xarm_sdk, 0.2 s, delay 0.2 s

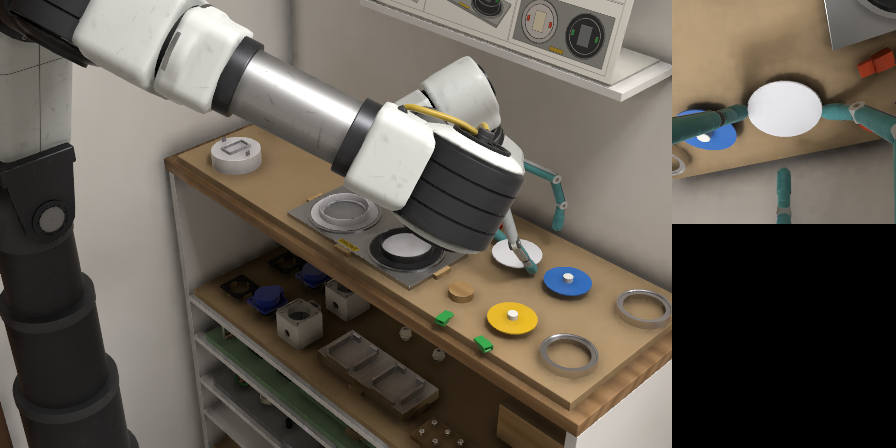R 593 -334 902, 41 -15 -90, 72 66 22, 81, tips 0 -47 199, 41 25 200, -40 23 200. Base. Camera -375 -1000 1688, 56 63 -55, 74 -67 -2
arm.set_servo_cartesian([592.7, -334.0, 902.5, 166.2, 22.5, 127.0])
arm.set_gripper_position(395)
arm.move_thumb(0.0, -46.9, 199.3)
arm.move_index(41.5, 24.7, 199.8)
arm.move_middle(-39.9, 23.0, 199.6)
base.move(0.0, 0.0, 0.0)

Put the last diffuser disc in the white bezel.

arm.set_servo_cartesian([587.7, -321.1, 940.0, 166.3, 22.4, 127.5])
arm.set_gripper_position(381)
arm.move_thumb(0.0, -45.4, 199.2)
arm.move_index(39.7, 22.7, 199.8)
arm.move_middle(-39.6, 22.6, 199.6)
